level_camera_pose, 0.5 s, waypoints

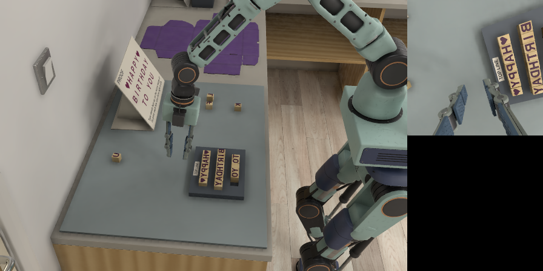R -69 893 963, -9 100 -3, 99 9 -15, 35. Base. Camera 1793, 1 65 76, 100 -1 0
R483723491491600497599509485035 B500500500

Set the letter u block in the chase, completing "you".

R450724499484599495597515481035
